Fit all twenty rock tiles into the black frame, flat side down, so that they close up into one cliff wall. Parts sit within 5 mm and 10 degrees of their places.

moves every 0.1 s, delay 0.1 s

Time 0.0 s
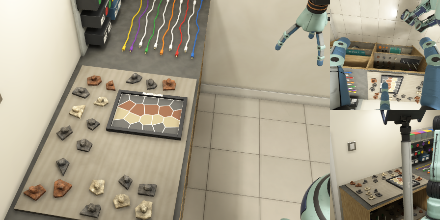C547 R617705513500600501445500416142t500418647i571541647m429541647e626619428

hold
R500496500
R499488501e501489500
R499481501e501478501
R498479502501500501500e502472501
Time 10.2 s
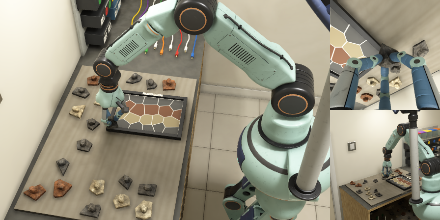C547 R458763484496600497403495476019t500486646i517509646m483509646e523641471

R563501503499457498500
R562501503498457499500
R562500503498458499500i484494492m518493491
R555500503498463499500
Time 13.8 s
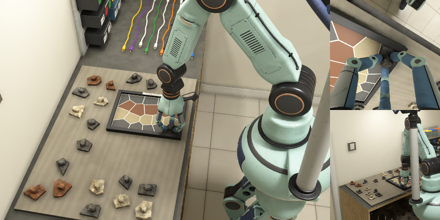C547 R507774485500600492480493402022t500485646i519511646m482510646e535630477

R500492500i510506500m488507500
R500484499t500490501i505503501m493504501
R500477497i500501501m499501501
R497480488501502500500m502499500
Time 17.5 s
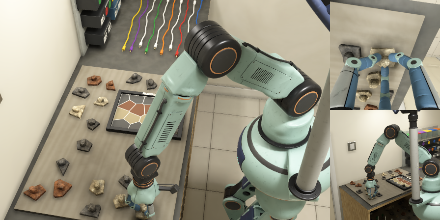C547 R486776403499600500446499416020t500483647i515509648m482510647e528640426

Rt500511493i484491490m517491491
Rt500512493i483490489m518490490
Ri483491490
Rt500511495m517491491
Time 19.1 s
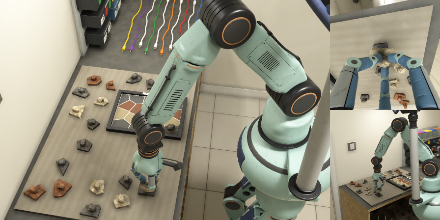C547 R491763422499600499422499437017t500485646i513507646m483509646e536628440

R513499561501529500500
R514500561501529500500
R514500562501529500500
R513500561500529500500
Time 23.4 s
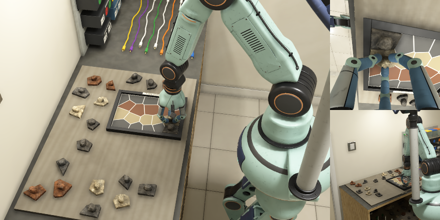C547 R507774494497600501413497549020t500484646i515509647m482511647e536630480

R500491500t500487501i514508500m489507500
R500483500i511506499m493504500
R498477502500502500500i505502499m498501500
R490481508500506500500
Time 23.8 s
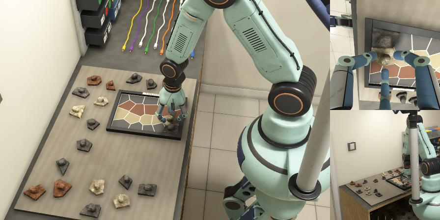C547 R507770494497600501413497549044t500472647i526515647m472516646e539627478

R480490516500510500500i499500500
R468497526500516500500
R459500534499522500500
R453500538499525500500
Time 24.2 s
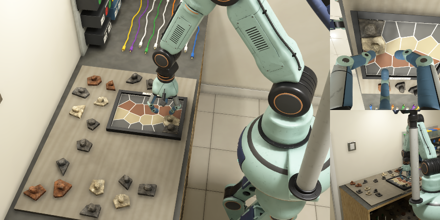C547 R499765501497600501421497561045t500470647i526515646m473515646e540627479

R452500539500525499500
R451500539500525499500
R452500538500525500500
R451500539501526501500
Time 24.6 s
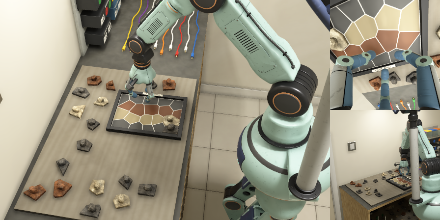C547 R479765518499600500449499586045t500470647i526516646m473515646e531639488

R452500540501525501500
R452500539500525500500
R455501536500523500500
R464502528501518501500
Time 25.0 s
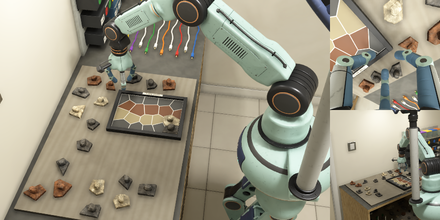C547 R458765535500600500486500599045t500470647i526516646m473515646e521657496

R475503520501513501500
R486507511501507501500
R494512505
R498510501
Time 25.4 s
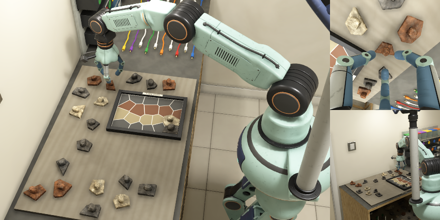C547 R447767544500600500506499600045t500470647i526516646m473515646e516674501

R500506500500500500500
R500503500
hold
hold
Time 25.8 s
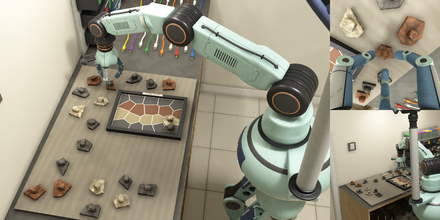C547 R446770545500600501507499600045t500470647i526516646m473515646e516677501

hold
R500504500500499501500t500506499i497498500m504498500
R501509500
R501513500500499500500t500505500m504498500
R500515500500499500500t500504500i497498500m504498500
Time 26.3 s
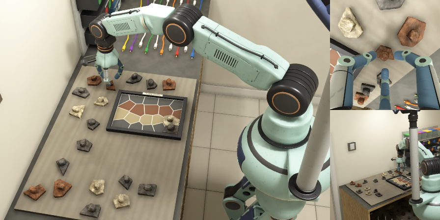C547 R447772545500600501506499600039t500474646i524515646m476514646e516677501

R499512500t500504500i497498500m504498500
R500506500t500505500m504497500
Rt500504500i497498500m504497500
R500501500t500504500i497498500m504497500
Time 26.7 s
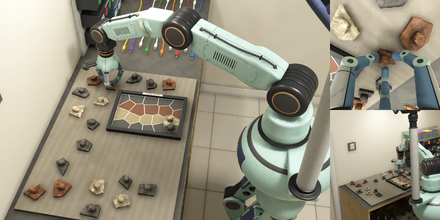C547 R447776545500600501505499600030t500479646i521513646m480512646e515680502

Rt500504500m504498500
Rt500499500i497498500m504498500
Rt500499500i497498500m504498500
Ri497498501m500500499
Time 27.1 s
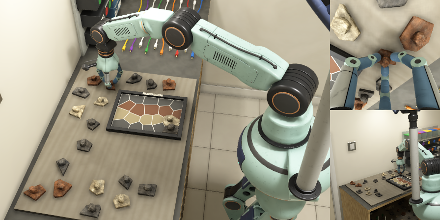C547 R447776545500600501505499600023t500481647i518510646m484510647e515680502

Rt500504499i497499499m505497498
Rt500507498i494497497m508496496
hold
Rt500505498i494497497m507496497
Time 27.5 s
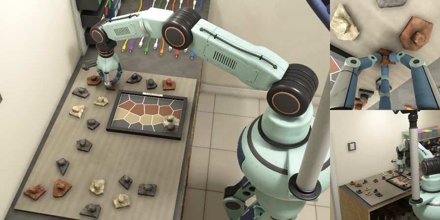C547 R447777545499600501505499600018t500484646i516509646m486509646e515680502

R500500500t500505498m507495496
R500496500t500506498i493496497m508494496
R500490500t500507497i492496496m509493495
R500479500i491495496m510493495
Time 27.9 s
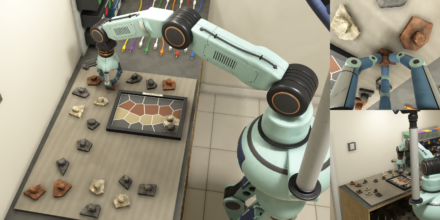C547 R447775545500600501505499600016t500485646i515509645m486508646e515680502

R501470499
R506472497
R513481493500502500500
R526490485500505500500t500509495i491495495m512493493
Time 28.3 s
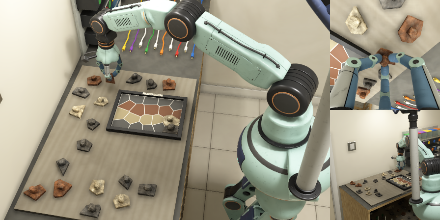C547 R448765544499600501505499600016t500485646i515508645m486508646e517671501

R539496477500508500500t500510495i489494494m513492492
R549499472500509500500t500511494i488493493m515491491
R553500470500510499500t500511495
R555500469499510499500
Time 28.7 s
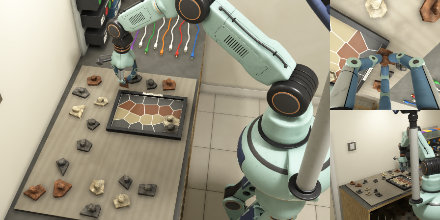C547 R466763534499600501517499599015t500485645i515508645m487508646e524652496

R555500469499510499500
R555500469499511499500
R554501469499510499500
R554501470500510499500
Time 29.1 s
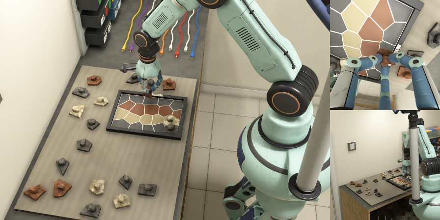C547 R489763520499600501532500595015t500485645i515508645m487508646e535635489

R552500471500510499500
R545500474499508499500
R535500480499506499500
R522503488499504499500
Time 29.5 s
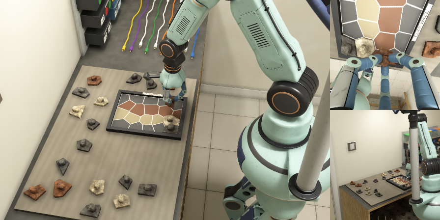C547 R510763508499600501544500590015t500485645i515508645m487508646e544625483

R510506494500502499500
R503512498
R500516500
R500514500
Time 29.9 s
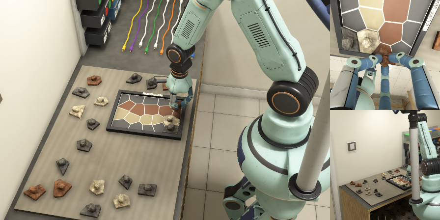C547 R514767506500600501547499588015t500485645i515508645m487508646e545625483

R500508500
hold
hold
hold
R499501500
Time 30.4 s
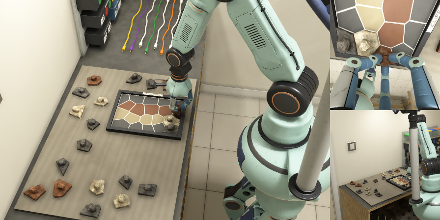C547 R514770506500600501547499588015t500485645i515508645m487508646e542627485

R499503500499500501500i488493494m514490491
R499504500
R500505501
R500505500t500509495i491494495m512491493
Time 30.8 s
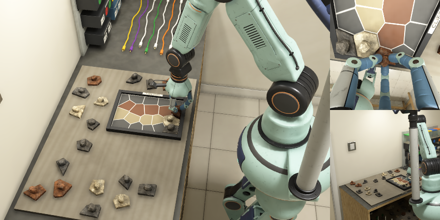C547 R514772506499600500547500588015t500485646i515508645m487507646e541628486

R500505500t500508497i494496497m509493495
R500504499
R501504497
R502503497t500508496
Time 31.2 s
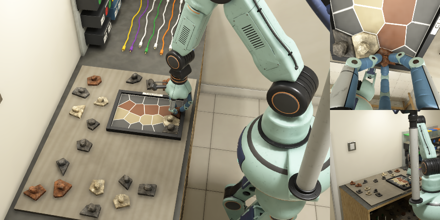C547 R514774506499600500547500588016t500485646i515508645m486507646e540630486

R501503498
hold
hold
R500500500
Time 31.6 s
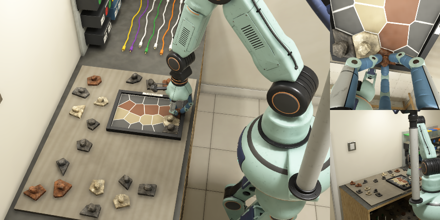C547 R514775505499600500547500588016t500485646i515509645m486508646e539630486

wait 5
R500501500t500504498i496497498m505496497
Rt500501500i499500500m501500500
Rt500498500i502501500m498501500
Rt500496500i504502500m497502500
R500497500t500489500i509505500m491505500
R500491500t500484501i513507501m488507500
R499482499t500488501i508505501m491505501
R497476499t500494501i503502501
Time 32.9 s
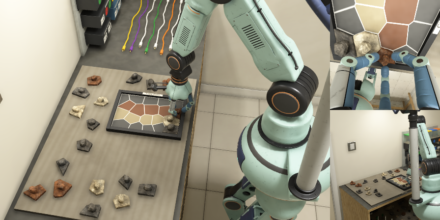C547 R514773505499600500547500588034t500475646i523513646m479512646e541629486

R487481498499499500500t500499500
R474490496
R458496494500499500500t500501500
R446499492500498500500
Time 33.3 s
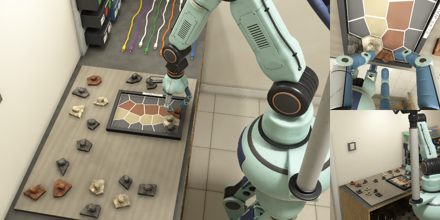C547 R508765504499600499546501589044t500469646i526515647m474515647e543626482

R440500491500498500500
R438500491500498500500
R438500491500498500500
R437501490
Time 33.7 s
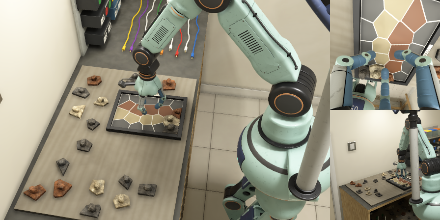C547 R483765500500600500544500590044t500470647i526515647m474515647e533633479

R439501490500499501500
R438500490500498501500
R440500491500498501500
R442500492500498501500
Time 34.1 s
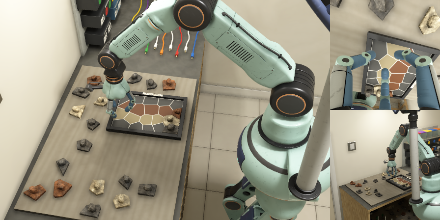C547 R456765496500600500541500591044t500470647i526515647m474515647e520646477

R452501493
R466503495500499501500
R481507498
R492510499
